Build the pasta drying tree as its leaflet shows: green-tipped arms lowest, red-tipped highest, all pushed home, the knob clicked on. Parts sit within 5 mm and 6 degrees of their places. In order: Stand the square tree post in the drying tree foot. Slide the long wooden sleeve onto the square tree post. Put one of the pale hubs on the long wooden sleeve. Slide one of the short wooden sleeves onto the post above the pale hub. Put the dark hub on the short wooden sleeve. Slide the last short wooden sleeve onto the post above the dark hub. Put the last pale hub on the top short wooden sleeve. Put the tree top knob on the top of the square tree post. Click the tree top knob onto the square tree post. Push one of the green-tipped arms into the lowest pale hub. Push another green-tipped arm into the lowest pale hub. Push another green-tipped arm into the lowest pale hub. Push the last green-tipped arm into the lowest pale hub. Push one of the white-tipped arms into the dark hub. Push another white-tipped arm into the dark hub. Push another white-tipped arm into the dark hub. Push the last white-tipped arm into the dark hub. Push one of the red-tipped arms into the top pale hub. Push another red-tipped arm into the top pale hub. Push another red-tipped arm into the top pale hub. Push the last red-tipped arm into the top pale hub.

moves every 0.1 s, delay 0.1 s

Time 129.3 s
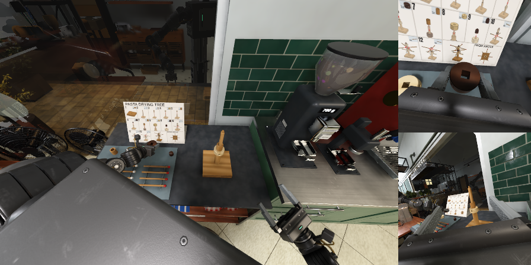C548 R560629289449476582585500553110e629609190 L424671378520558579597501475059e362602291

L557458493500522500500
L557457493500522500500
L556457492500522500500
L556457492500522499500
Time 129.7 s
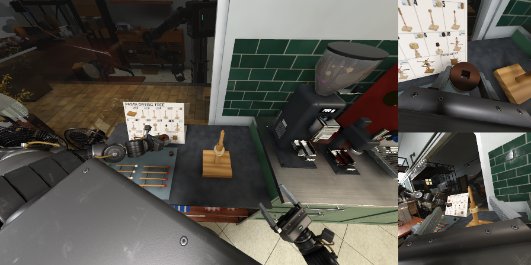C548 R560629289449476583585500553110e629609190 L445655375540558571587501450059e361592302

L557456492500522499500
L556457492500521500500
L555457492500521500500
L555457491500522500500
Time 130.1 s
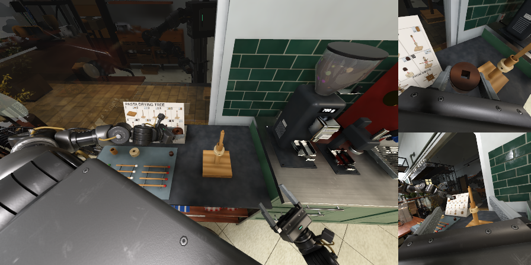C548 R560629289449476583585500553110e629609190 L471635371561557554565502424059e365588314

L555457491500522500500
L555458491500522500500
L556460490499522500500
L556464489499521500500
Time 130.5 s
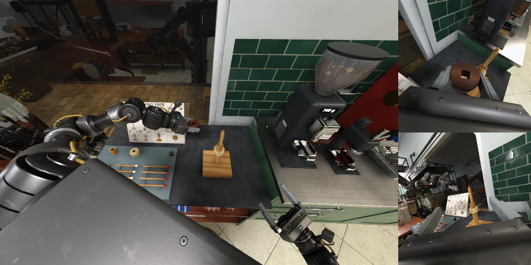C548 R560629289449476583585500553110e629609190 L493618367575557533539503408059e379590329

L555473487500520500500
L551483485499519500500
L545494484499517500500
L538502485499514500500
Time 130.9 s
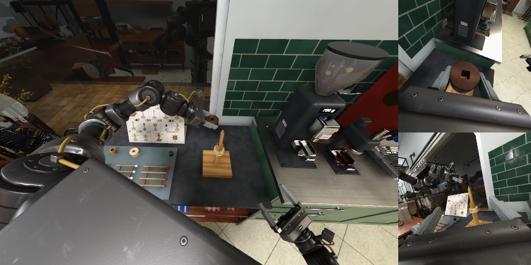C548 R560629289449476583585500553110e628609190 L513609362581557513514502401059e401591344

L527506488499510500500
L517507493499506500500
L508506496
L503505498500501499500
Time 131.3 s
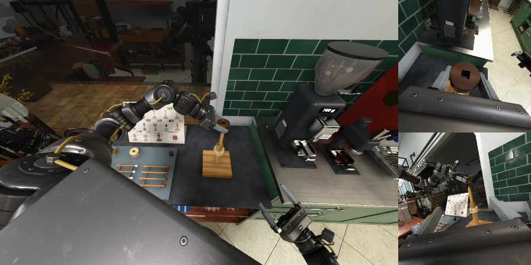C548 R560629289449476583585500553110e628609190 L526611357582558498498500400059e413594348

L500504499
hold
L500502500
L500502500
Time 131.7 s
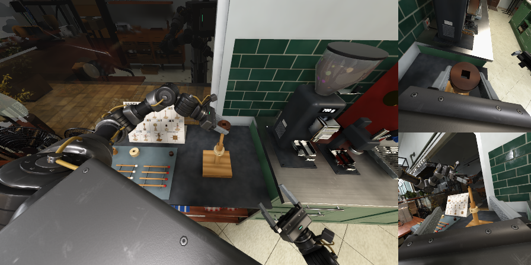C548 R560629289449476583585500553110e629609190 L526612357582557498498500400059e414595347

L500502500
hold
hold
hold
L500503500
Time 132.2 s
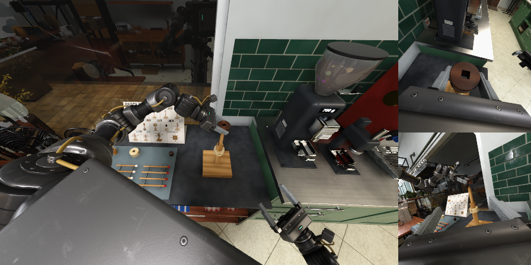C548 R560629289449476583585500553110e629609190 L526613357582557498498500400059e414596347

L500505501500499501500
L500509501
L500512501
L500514500501499500500
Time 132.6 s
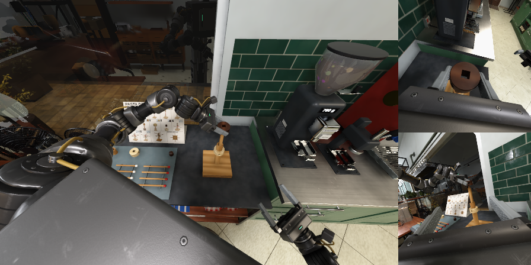C548 R560629289449476583585500553110e629609190 L526615357582558499498500400059e414596346

L500513500
L500510500
L500506500
L500503500
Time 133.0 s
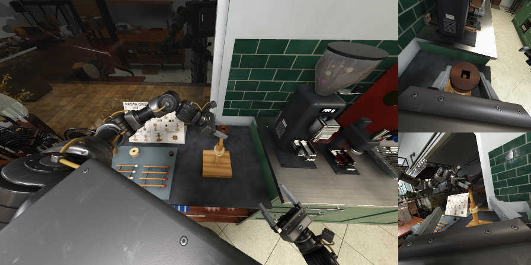C548 R560629289449476583585500553110e629609190 L526621358582558500499501400059e413599344

hold
hold
hold
L500507499
L500516499
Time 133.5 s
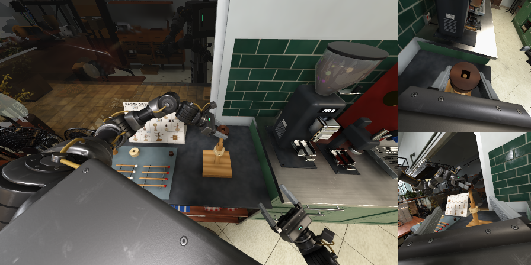C548 R560629289449476583585500553110e629609190 L526621358582558500499501400059e413600344

L499529500
L499538501
L499541500499500499500
L500537499
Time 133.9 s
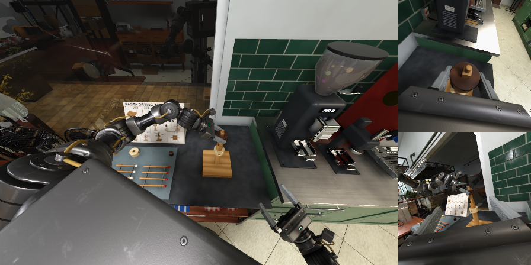C548 R560629289449476583585500553110e628609190 L526633358582558500499501400059e412605340

L500526499500500500500
L500514500
hold
L500502499
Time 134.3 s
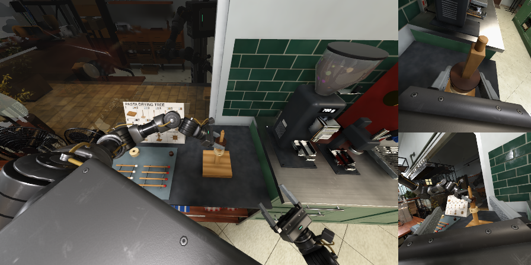C548 R560629289449476583585500553110e629609190 L526644357582557499499500400059e412610336

hold
hold
hold
L500500500500500500519
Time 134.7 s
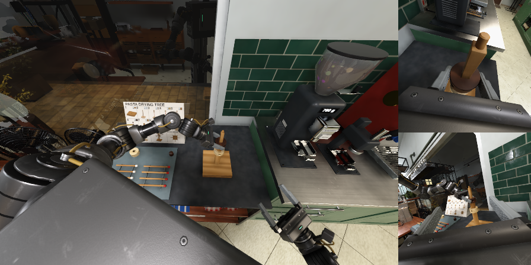C548 R560629289449476583585500553110e629609190 L526644357582557499499501400059e412610336

hold
hold
L500500500
L498499500
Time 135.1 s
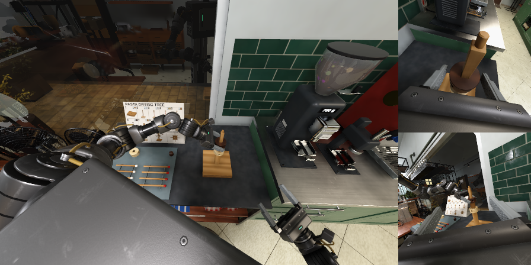C548 R560629289449476583585500553110e629609190 L526644357582557499499501400078e412610336

L494498500
L486495500
L478493500
L469492500500499500497
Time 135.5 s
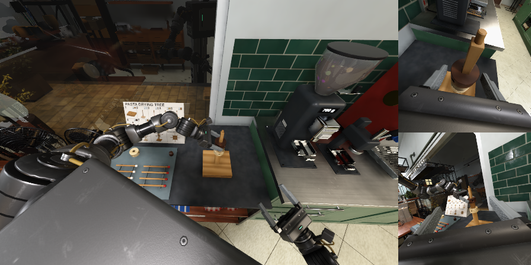C548 R560629289449476583585500553110e628609190 L522643357582557500499501400078e409609336

L460493500500498500500
L453495500500496499500
L447498499500494498492
L441502500501490498484
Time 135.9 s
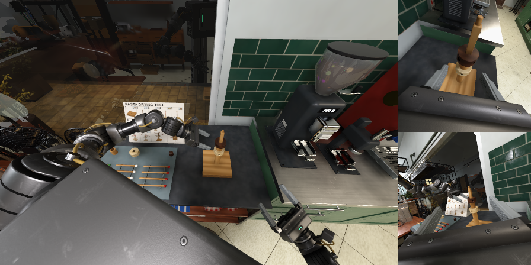C548 R560629289449476582585500553110e628609190 L508641357582557502502501400075e394604332

L437505500502487498500
L435509502502484498495
L434512505501481498500
L434515509500477499500
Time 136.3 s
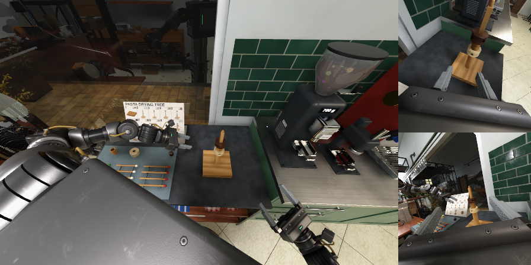C548 R560629289449476582585500553110e629609190 L479643358581555521523502403054e371592318

L434517512500474500500
L433519514500472500500e480470482
L434520514500472500500
L432521514500472500500
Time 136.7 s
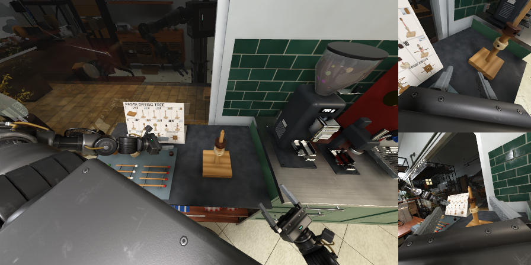C548 R560629289449476582585500553110e629609190 L455649362571555545552502415054e358576309

L430521514500471501500
L430521513499470501500
L429521512499470500500
L428521511500470500500
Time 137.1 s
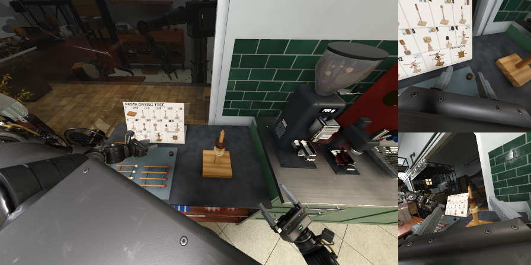C548 R560629289449476582585500553110e629609190 L423658368544556570584501446054e355571305

L429520510500471500500
L428520509499470500500
L428520509499470500500
L428521508499470501500
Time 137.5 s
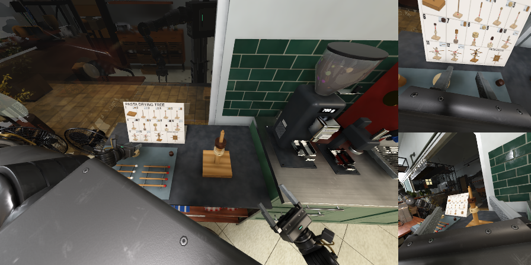C548 R560629289449476582585500553110e629609190 L398665372518556581598500478054e353575299

L429520507499471501500
L432519506500472500500
L437518506500474500500
L445517504499477500500
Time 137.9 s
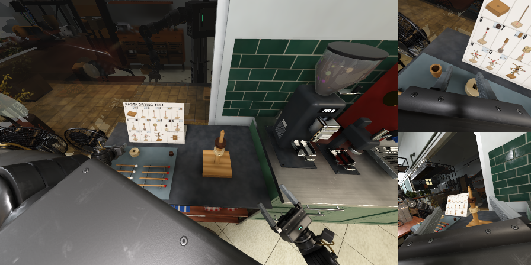C548 R560629289449476583585500553110e629609190 L366674376482557580597500523054e353581294

L455516503499481500500
L467517501499486500500
L478516500500490500500
L488513500500494500500
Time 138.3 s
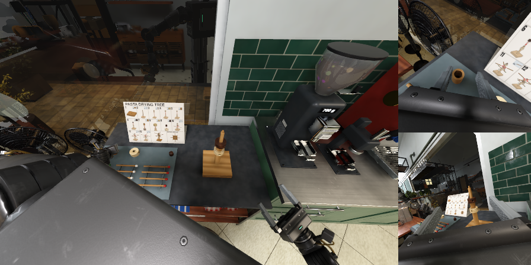C548 R560629289449476583585500553110e629609190 L349680378463557573589499545054e355588292

L495511499
L499506499
L500503499
hold
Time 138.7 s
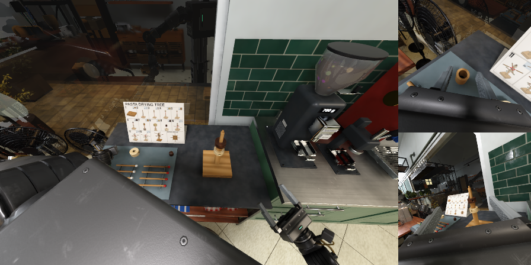C548 R560629289449476583585500553110e629609190 L347684378461557572588500548054e357593291

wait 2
L499504501
L498508503
L497515505
L496519507
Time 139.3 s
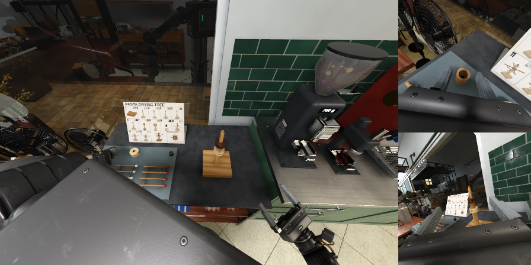C548 R560629289449476583585500553110e629609190 L347686378461557572588500548054e358595291

L497521507
L497519507
L498514504
L498508503500499500460
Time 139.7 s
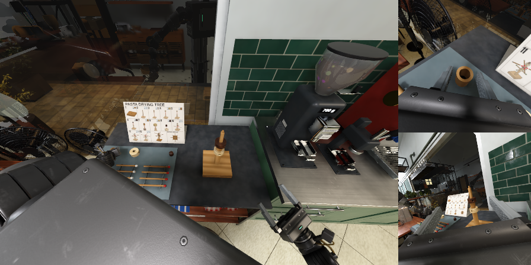C548 R560629289449476583585500553110e629609190 L346693381461557572588500548054e364604291

L499504501500499500460
L500501500500500500460
hold
L500500500500500500460
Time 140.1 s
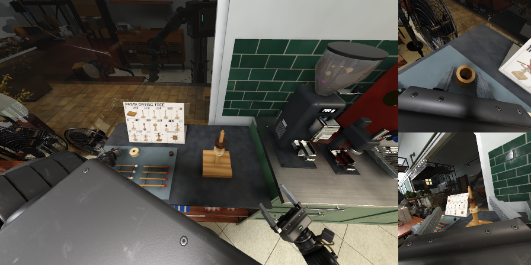C548 R560629289449476583585500553110e629609190 L345696382460557572587500549040e366607292

hold
L500499500
L500496500
L500490500
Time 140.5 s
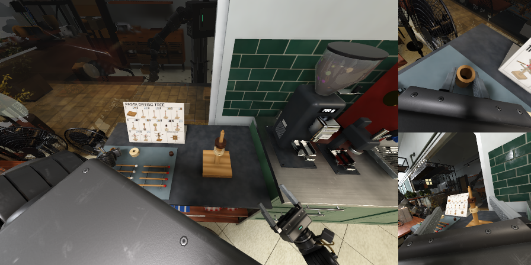C548 R560629289449476583585500553110e629609190 L345696382460558572587500549034e366607292

L502482500500501500500
L505474500500502500500
L516469500500505501500
L527466501500508501500
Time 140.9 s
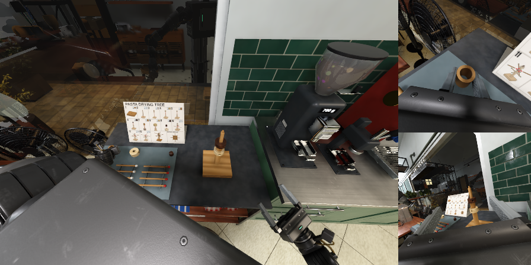C548 R560629289449476582585500553110e629609190 L346689382461557572588500548034e361600292

L541466501500512501500
L552467502499516501500e489468510
L559469501499518501500
L562469501500519501500
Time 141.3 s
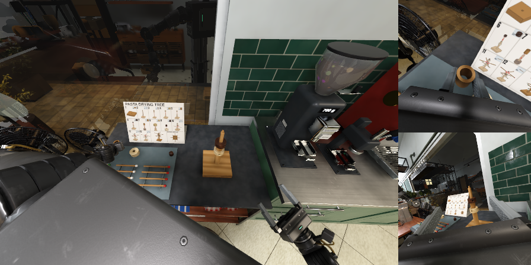C548 R560629289449476583585500553110e629609190 L365674382475558578595502530034e355585295

L563469501500519501500
L563469501500519501500
L563469501500519501500
L562469500501519501500
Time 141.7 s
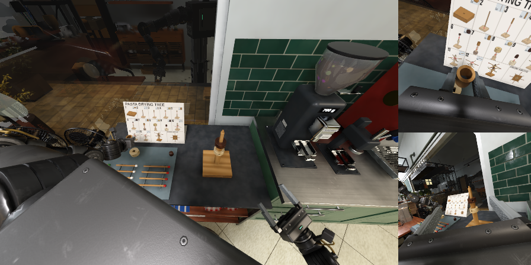C548 R560629289449476583585500553110e629609190 L391661382495558581600504504034e354575302

L563469500501520500500
L562469500500520500500
L562469500500519501500
L563468500501519501500
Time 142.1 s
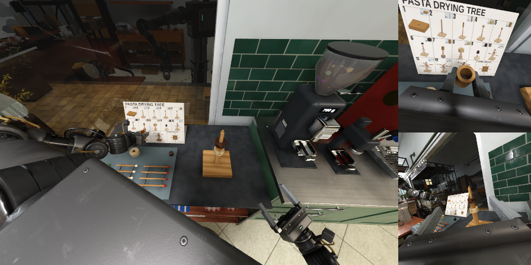C548 R560629289449476583585500553110e629609190 L417648382517558580597505476034e356568308

L563468499501519501500
L563468498500520500500
L563468498500520500500
L562469498500519501500
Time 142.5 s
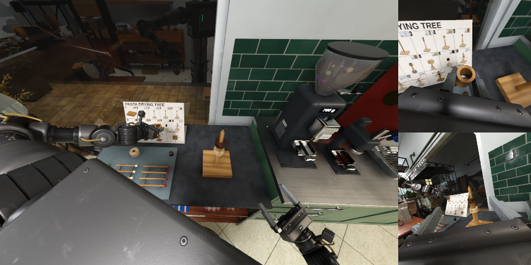C548 R560629289449476583585500553110e629609190 L443635381537557573587507451034e358570311

L563468499501519501500
L563468499501520500500
L562469498500520500500
L562469496500519501500
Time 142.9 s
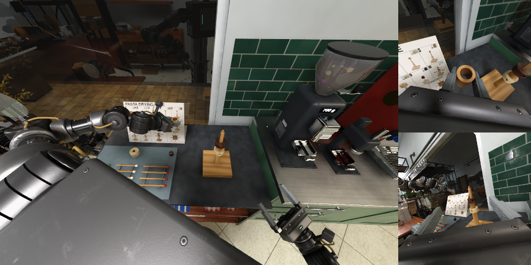C548 R560629289449476583585500553110e629609190 L468622380555557562571508430034e366583318

L563472493500518501500
L561477488499518500500
L561482480498517499500
L559488474497515498500
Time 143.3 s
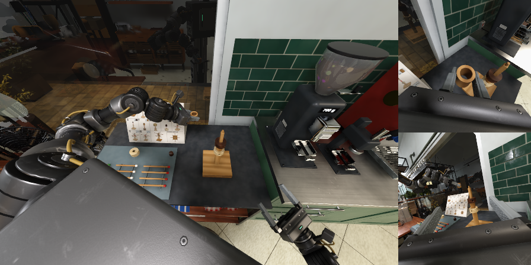C548 R560629289449476583585500553110e628609190 L494612376568557545550508414034e385590334

L555493471497514498500
L551495471496513498500
L543497474496511499500
L535499478497509499500
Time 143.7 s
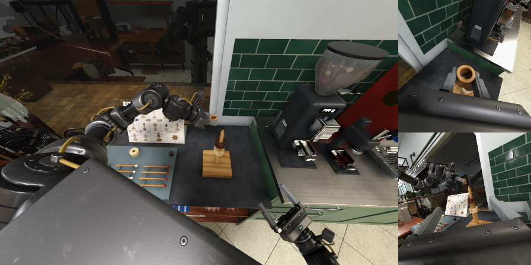C548 R560629289449476583585500553110e629609190 L516609364577557528532503405034e405595344

L524501485498506499500
L515502490499504499500
L507504495
L503505498
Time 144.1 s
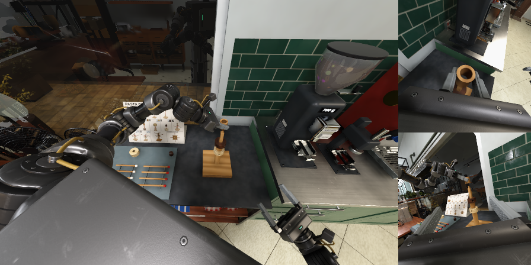C548 R560629289449476583585500553110e628609190 L526609358579557520524500403034e416597347

L500504500
L500503500
L500502500
L500502500
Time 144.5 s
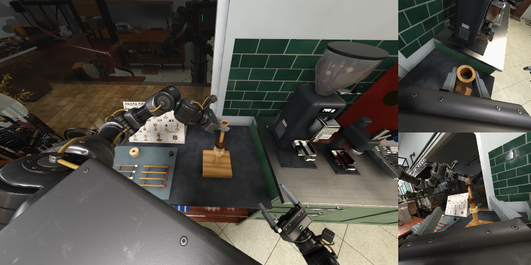C548 R560629289449476583585500553110e629609190 L526611358579557520524500403034e416598346

hold
L499501500
hold
hold
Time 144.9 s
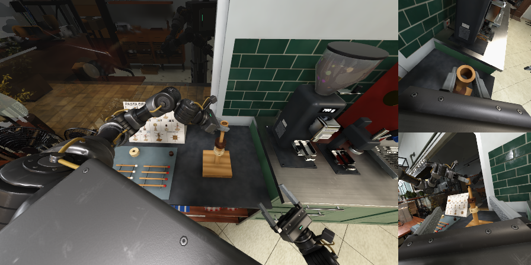C548 R560629289449476583585500553110e629609190 L526612358579557520524500403034e416599346

hold
L500502500
L500505500
L500510500
L500516500
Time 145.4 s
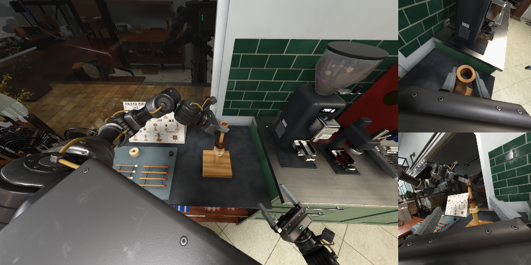C548 R560629289449476583585500553110e629609190 L526613358580557520524500403034e416599345

L500527500
L500535500
L499539500
L499537500
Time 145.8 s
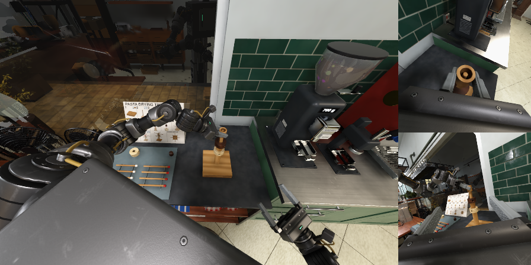C548 R560629289449476583585500553110e629609190 L526623358579557520524500403034e414606340

L500527500
L500515500
L500505500
L500502499
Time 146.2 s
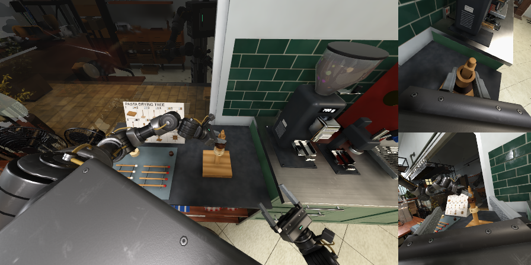C548 R560629289449476583585500553110e629609190 L526635358580557520524500403034e412613334

hold
hold
hold
L500500500499500500520
hold
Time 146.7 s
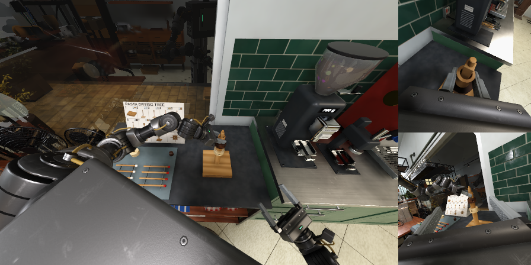C548 R560629289449476583585500553110e629609190 L526635358580557520524500403034e412613334

hold
hold
hold
L500500500
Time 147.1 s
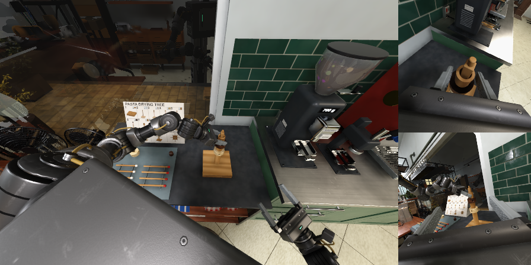C548 R560629289449476583585500553110e629609190 L526635358580557520524499403054e412613334

L499500500
L496499499
L491496498
L483494496
L475493495500499500503
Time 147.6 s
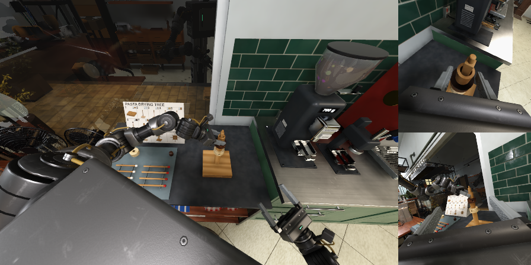C548 R560629289449476583585500553110e628609190 L524634357580557520524499403054e410612333

L464495496500497500500
L456500498500494500506
L449508502500490500500
L444515506499487500505
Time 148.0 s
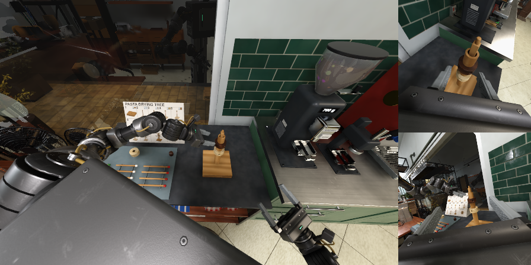C548 R560629289449476582585500553110e629609190 L508633356578558525531499405060e396608330

L441520509499485500500
L438524511500484499505
L438525511500483499500
L438524511500483500505
